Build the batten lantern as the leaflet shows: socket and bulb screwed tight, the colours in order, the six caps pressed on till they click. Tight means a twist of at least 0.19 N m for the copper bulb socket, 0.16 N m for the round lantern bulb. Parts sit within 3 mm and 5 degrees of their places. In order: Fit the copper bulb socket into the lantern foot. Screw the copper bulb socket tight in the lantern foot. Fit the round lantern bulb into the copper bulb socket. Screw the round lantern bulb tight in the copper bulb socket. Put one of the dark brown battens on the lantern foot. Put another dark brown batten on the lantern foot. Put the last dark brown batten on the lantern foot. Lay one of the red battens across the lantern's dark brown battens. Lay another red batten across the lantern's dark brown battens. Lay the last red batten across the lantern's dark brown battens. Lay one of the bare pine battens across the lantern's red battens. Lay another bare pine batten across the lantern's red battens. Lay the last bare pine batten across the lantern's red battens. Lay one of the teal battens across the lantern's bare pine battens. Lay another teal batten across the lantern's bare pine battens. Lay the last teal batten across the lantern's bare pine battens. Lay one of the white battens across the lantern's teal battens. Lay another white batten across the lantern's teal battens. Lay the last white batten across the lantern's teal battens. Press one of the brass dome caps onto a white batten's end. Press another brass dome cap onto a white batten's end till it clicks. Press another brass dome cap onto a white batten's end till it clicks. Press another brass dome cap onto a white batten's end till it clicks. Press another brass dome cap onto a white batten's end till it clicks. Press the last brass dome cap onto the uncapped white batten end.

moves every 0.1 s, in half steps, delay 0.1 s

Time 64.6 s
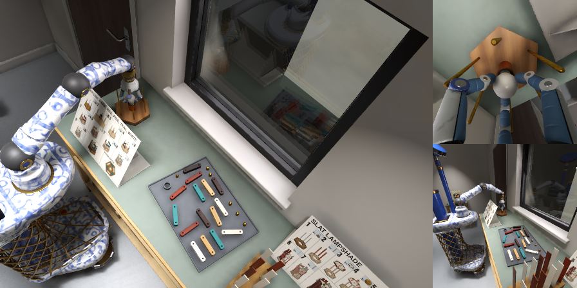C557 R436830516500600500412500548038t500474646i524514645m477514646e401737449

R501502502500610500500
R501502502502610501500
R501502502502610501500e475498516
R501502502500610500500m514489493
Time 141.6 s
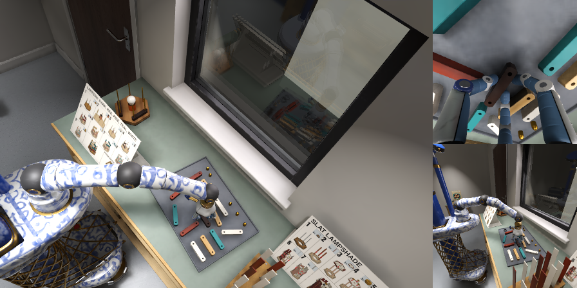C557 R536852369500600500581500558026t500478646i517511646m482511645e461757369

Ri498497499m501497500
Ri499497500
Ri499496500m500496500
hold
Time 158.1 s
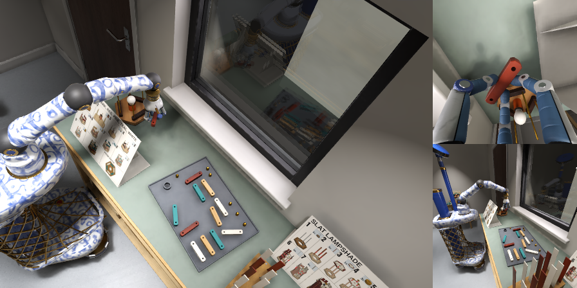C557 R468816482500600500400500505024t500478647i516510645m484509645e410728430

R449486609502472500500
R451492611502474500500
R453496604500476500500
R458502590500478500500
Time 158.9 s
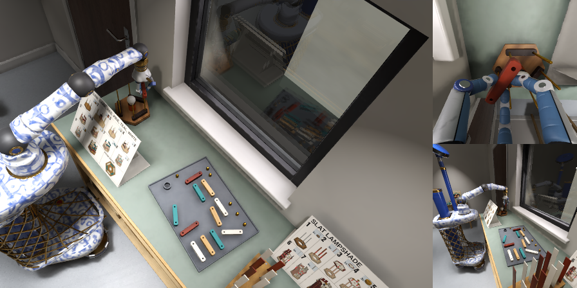C557 R451815520499600500404499474024t500478647i516510645m484509645e404741455

R500500500500500498500
hold
hold
R499500498
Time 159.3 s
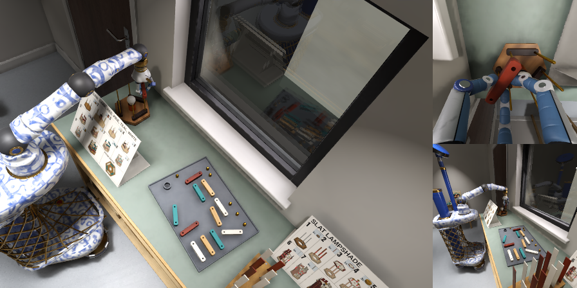C557 R451815520500600500404500473024t500478647i516510645m484509645e404741455

R495502495500498500500
R497506495
R499510498
R500512500
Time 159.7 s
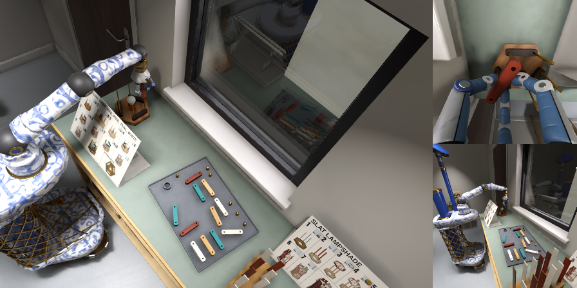C557 R450816520500600500404500473024t500478647i516510645m484509645e404740454

R500514500
hold
hold
hold
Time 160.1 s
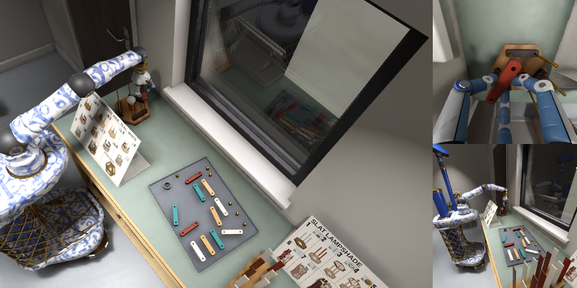C557 R450819520500600500404500473024t500478647i516510645m484509645e405741454

R500526500
R500556500
R502578500
R500586500
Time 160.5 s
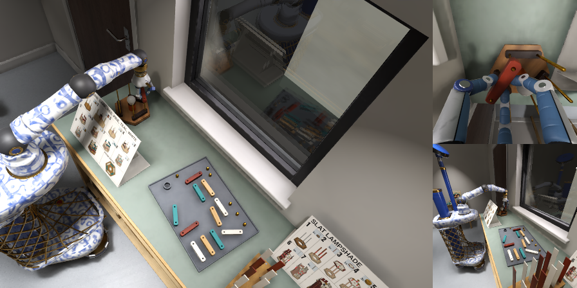C557 R450825520500600500404500473024t500478647i516510645m484509645e405743454

R500572500
R500548500
R500524500
hold
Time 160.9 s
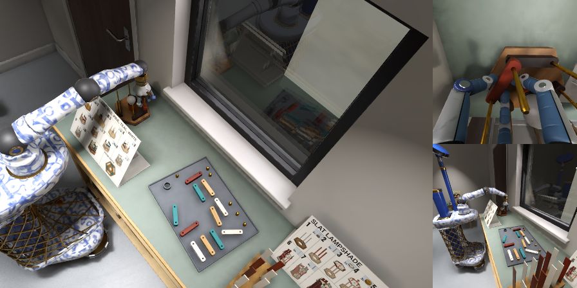C557 R450840520500600500404500472024t500478647i516510645m484510645e407750456

hold
hold
Rt500503499i501498500m500498500
Rt500499500i500499500m500499500
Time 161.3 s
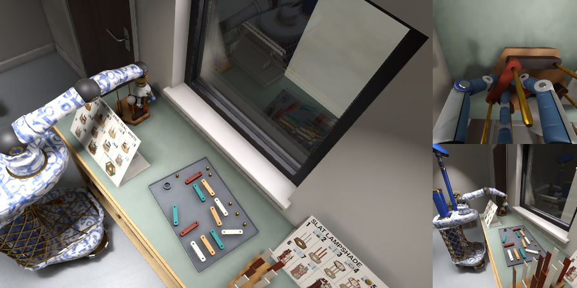C557 R450841520500600500404500472024t500478647i516510645m484510645e407751456

Ri501500500m499500500
Rt500498500i502501500m498501500
Rt500498500i503501500m497501500
Rt500497500i503501500m497501500
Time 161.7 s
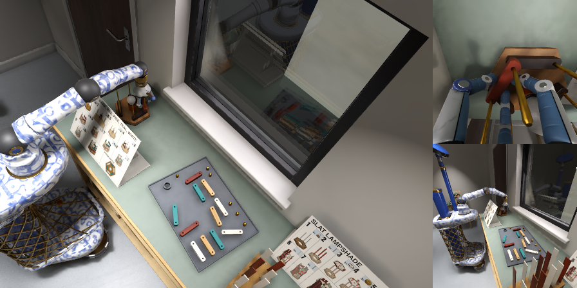C557 R450841520500600500404500472027t500476647i517511645m483511646e407751456

Rt500495500i507503501m493504501
Ri507503501m493503501
hold
Rm497501500
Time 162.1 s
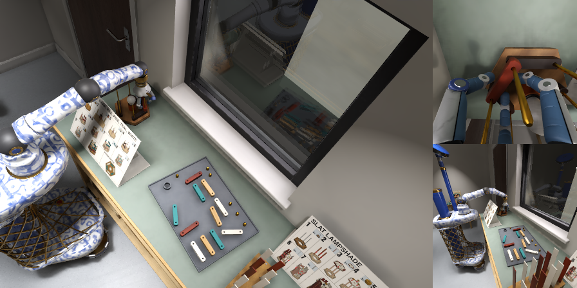C557 R450841520500600500404500472040t500471647i524514646m476514646e407751456

R500488498
R500468498m499501500
R500440500
R498414500
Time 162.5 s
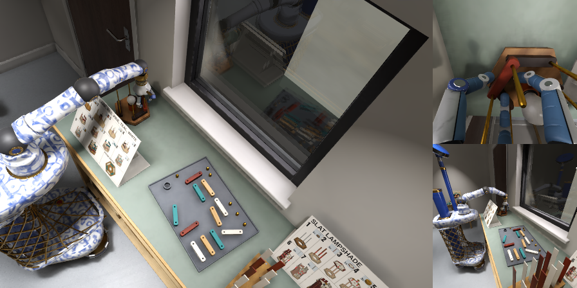C557 R450836519500600500404500473043t500470647i525515646m474515646e407749455

R501400494500502502500
R510398486500506502500
R526424461500516500500
R547468427500530500500
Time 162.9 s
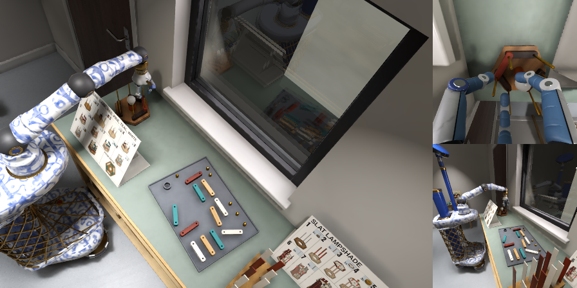C557 R452815517500600500403500476043t500470647i525515646m474515646e405740453

R562500404500540502500
R565516399500544502500
R565522399498546500500
R565530401498544500500
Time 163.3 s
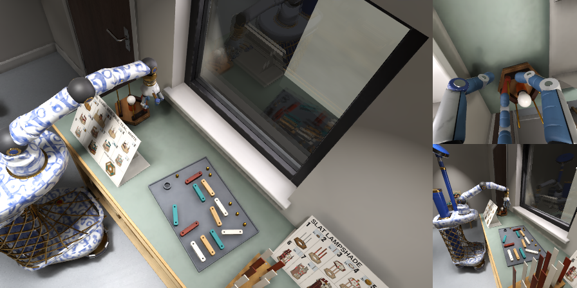C557 R465815497500600500400500507043t500470647i525515646m474515646e409734441

R567536401500544500500
R564538403500544500500
R562538402500544500500
R562538402500544500500
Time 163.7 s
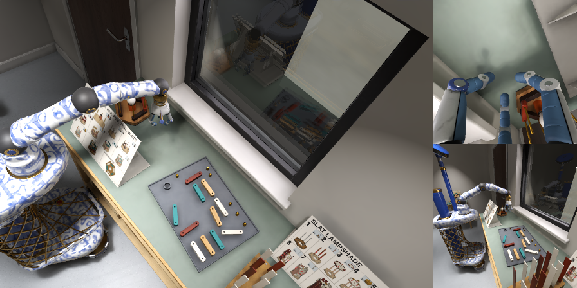C557 R479823475500600500408500540043t500470647i525515646m474515646e414736432

R564538403500544500500
R564538403498542500500
R558540410498540500500
R551544420500536498500
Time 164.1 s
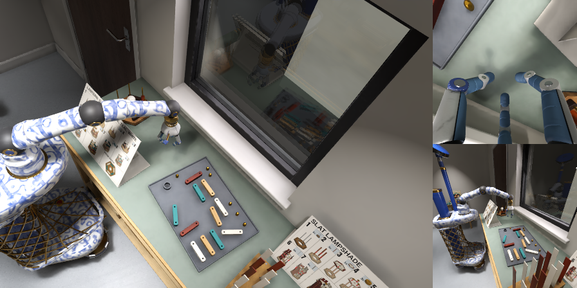C557 R493832453499600500426499568043t500470647i525515646m474515646e421744424

R537544443500526498500
R519538474499514498500
R506526493
hold
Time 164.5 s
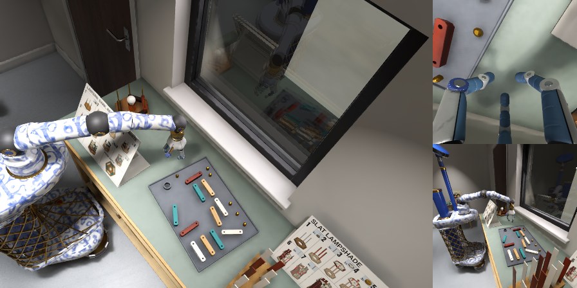C557 R499841443500600500439500579043t500470647i525515646m474515646e425755420

hold
hold
hold
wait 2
B500494500
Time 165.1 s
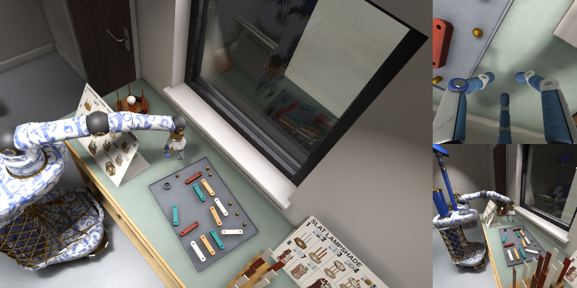C557 R499842443500600500439501579043t500470647i525515646m474515646e425755420

B500483500
B499472500
B499464500
B500459500
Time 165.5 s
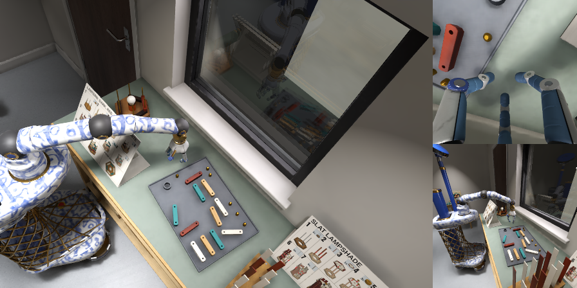C557 R504842438500600499439501579043t500470647i525515646m474515646e430755415

B500456500
B499457500
B499462500
B499470500
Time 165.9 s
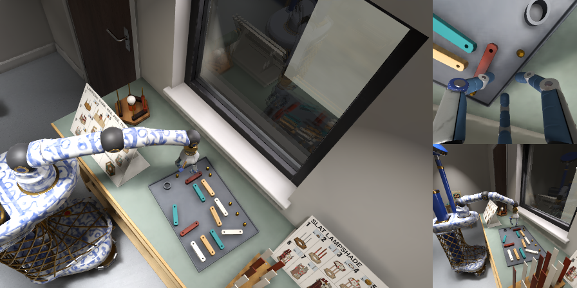C557 R517842424500600500439500579043t500470647i525515646m474515646e442755401

B500480500
hold
R498500501500500500500
R498498501
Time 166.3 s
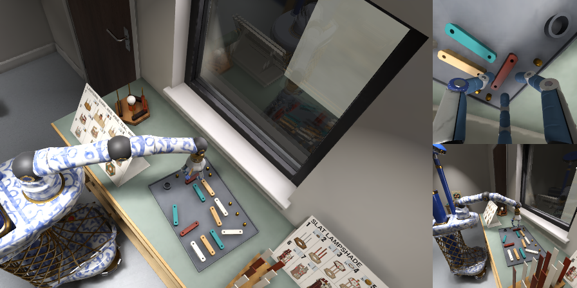C557 R523842417500600500439500579043t500470647i525515646m474515646e449755395

hold
hold
hold
R500516500t500503499i498499500m502499500
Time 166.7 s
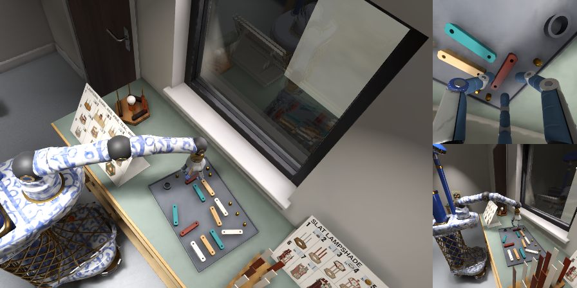C557 R523842418500600500439500579043t500470647i525515646m474515646e449755395

R502532500t500506499i494496500m507496500
R501538502t500505500i491495500m509495500
R500538502t500504500i496498500m504498500
R500526500t500504500i496498500m504497500
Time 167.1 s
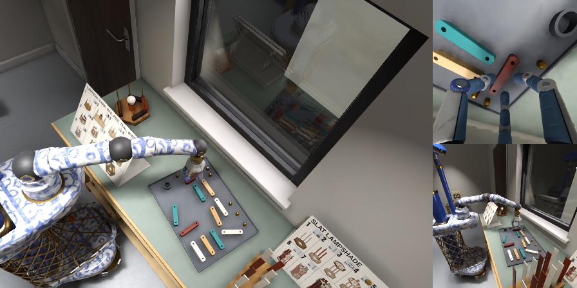C557 R523847418500600500438500579033t500475646i521512646m479512647e449759395

R500514498t500504500
Rt500501499i498498499m503498499
Rt500504498i494496497m506496497
hold
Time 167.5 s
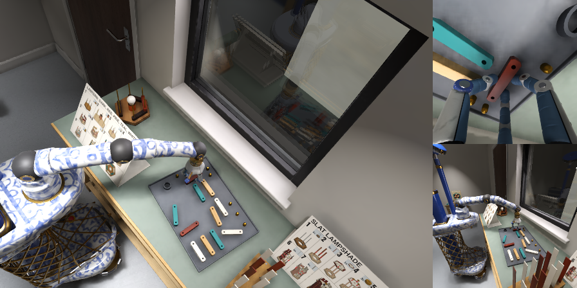C557 R523851418500600500438500579027t500477647i517511646m482511647e450761395

Rt500506498
Ri498497499m502497499
Ri500497500
Ri500496500m501496499
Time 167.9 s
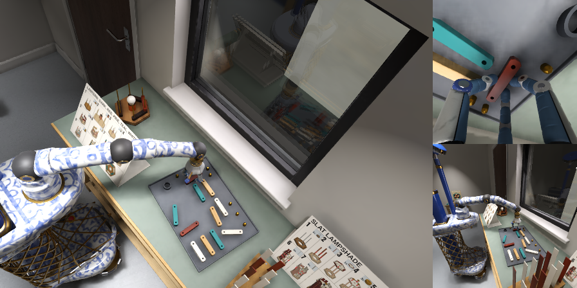C557 R523851418500600500438500579022t500477646i514510645m486510645e450761395

hold
R500498500
R500496500i497497498m503497498
R500488500
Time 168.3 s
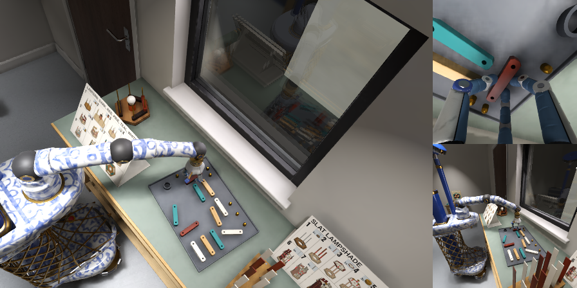C557 R523851418500600500438500579022t500477646i514509645m486510645e450761395

R500478500
R495460505
R486440513500502500500
R465434532500510500500
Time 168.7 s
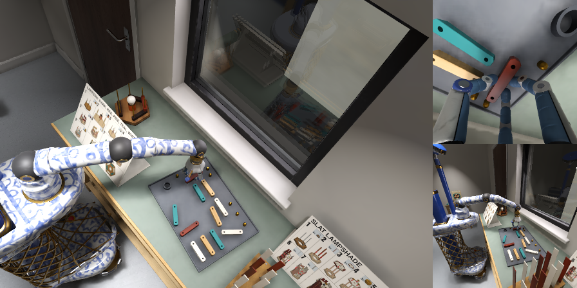C557 R523846418500600500439500579021t500477646i513510645m487510644e449757395

R436448558500518502500
R417460576500524502500
R411466582500526500500i499496499m501496499
R411466582501526502500
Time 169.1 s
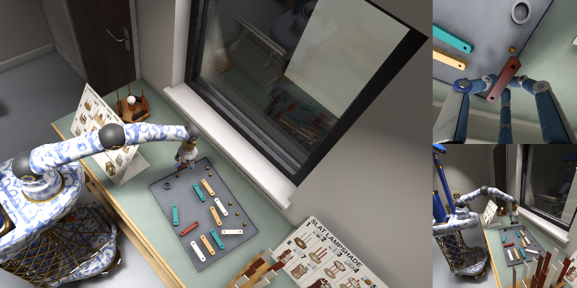C557 R511834430501600500449501586021t500477646i513510644m487510644e442739399

R411466582501526502500
R411466582500526502500
R409466582500526502500
R411466582500526502500
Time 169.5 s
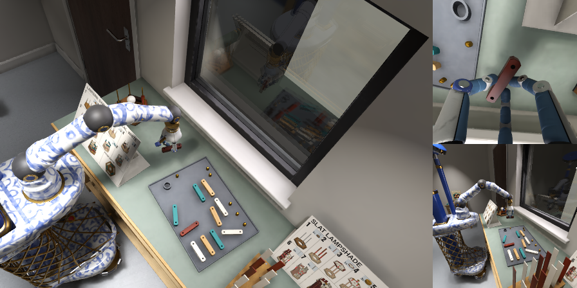C557 R491827448501600500467500594021t500477646i513509644m487509644e431726408

R411466582501526502500
R411466582501526502500
R411466581500524502500
R411468582500524502500i500496500m500496500
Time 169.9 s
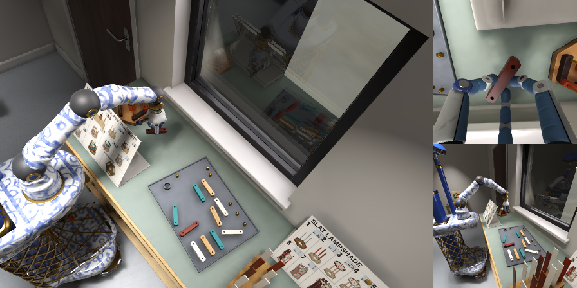C557 R472819466501600500487500599021t500477646i513509644m487509644e419719416

R411470582500526502500
R411474582500526502500
R409482582502526500500
R413488581502524500500
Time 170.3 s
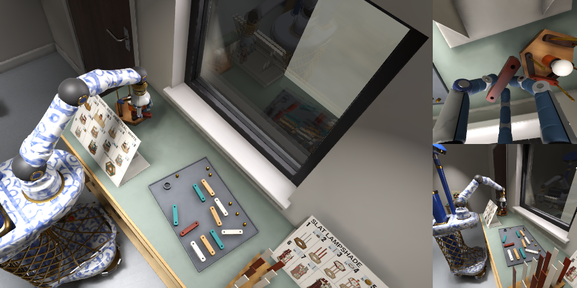C557 R452813484500600499506501600021t500477646i513509645m487509645e409716424

R419490574500522500500
R438500556500518502500
R465514532502510500500
R486518513502504500500
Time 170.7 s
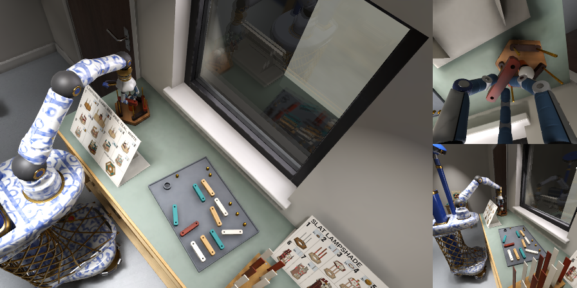C557 R435811500500600499523501597021t500477646i513509645m487509645e401718433

hold
R500502500
hold
hold
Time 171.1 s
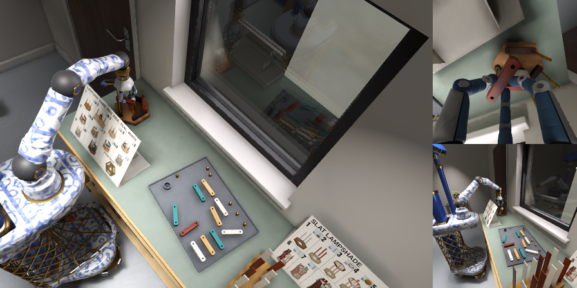C557 R433814502500600500525500597021t500477646i513509645m487509645e401719434

hold
hold
R500498498
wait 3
R499504498i501496499m499496499
R497506497500502500500
R496508499
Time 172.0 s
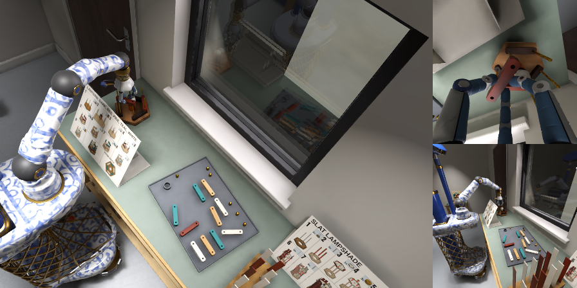C557 R433814502500600500525500597021t500477646i513509645m487509645e401719434

R498510500
R500512500
R502510500
R500506500
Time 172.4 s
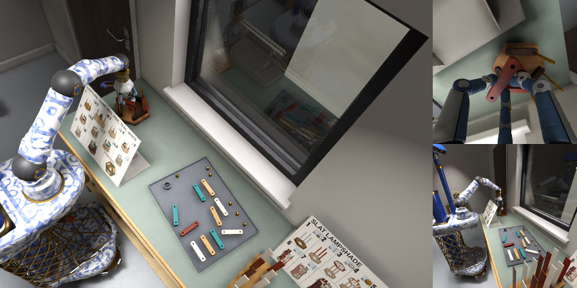C557 R433816502500600500526500597021t500477646i513509645m486509645e401719435

hold
R500500498
hold
R500502500
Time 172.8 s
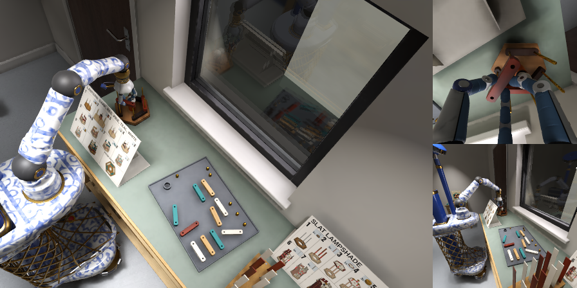C557 R433817502500600500526500597021t500477646i514509645m487509645e401720435

R500516500
R500532500
R500552500
R500566500
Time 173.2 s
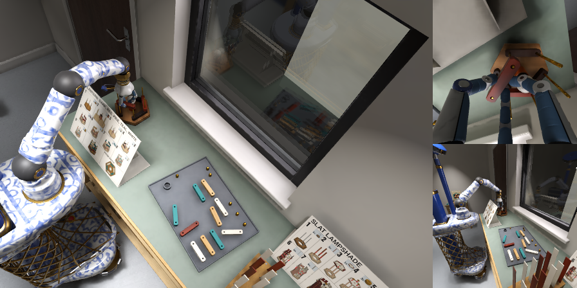C557 R433822502500600500526500597021t500477646i513509645m486509645e401721436

R500572500
R500566498
R500548498
R500530500
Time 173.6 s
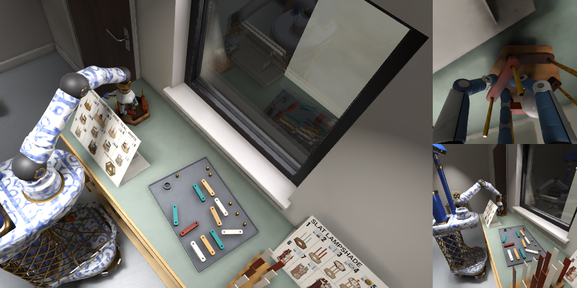C557 R433837502500600500526500597021t500477646i514509645m486509645e404728440

R500514500
hold
hold
Rt500505498i501497500m500497500
Rt500502499i500499500m500499500
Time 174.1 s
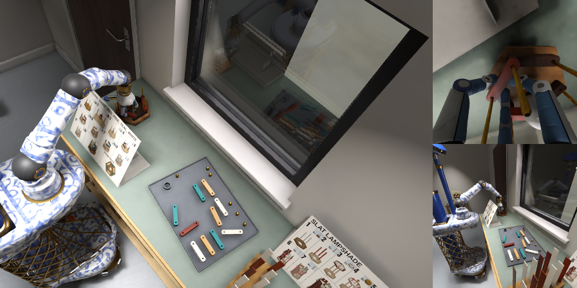C557 R433840502500600500526500597021t500477646i514509645m486509645e404730441

Rt500499500i501500500m499500500
Rt500499500i501501500m499501500
Rt500498500i502501500m498501500
Rt500498500i503501500m497501500
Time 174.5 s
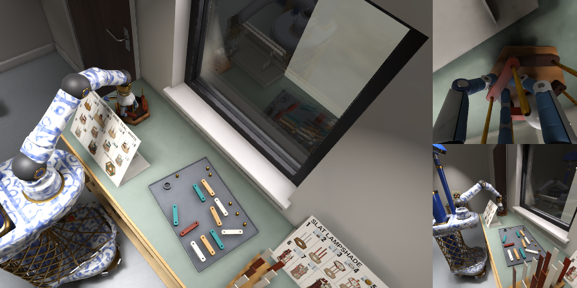C557 R433840502500600500526500597024t500475647i514510645m486510645e404730441

Rt500494500i507503500m493503500
Rt500495500i509504501m491504501
Rt500497500i508504501m492504501
hold
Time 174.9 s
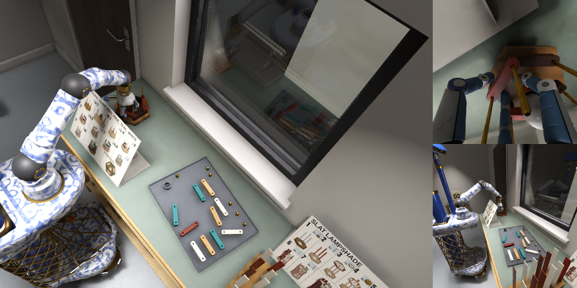C557 R433840502500600500526500597038t500470647i522513645m479513645e404730441

R500496498i503501501m497501501
R500478498
R500454500
R500426500
